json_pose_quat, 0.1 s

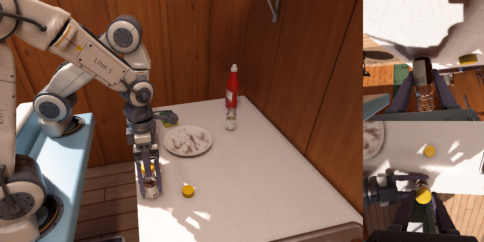R 547 -63 129, -1 0 -100, -4 -100 0, 38. L 546 -67 38, 0 -87 -50, 100 0 0, 42. Camera 558 -563 604, 15 82 -55, 98 -21 -4
{"right": {"position": [0.547, -0.063, 0.129], "rotation": [0.000, -1.000, 0.020, 0.003], "gripper": 0.038}, "left": {"position": [0.546, -0.067, 0.038], "rotation": [0.354, 0.614, 0.610, -0.353], "gripper": 0.042}}

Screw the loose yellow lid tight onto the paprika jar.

{"right": {"rotation": [0.001, -1.000, 0.020, 0.003], "gripper": 0.025}, "left": {"gripper": 0.025}}
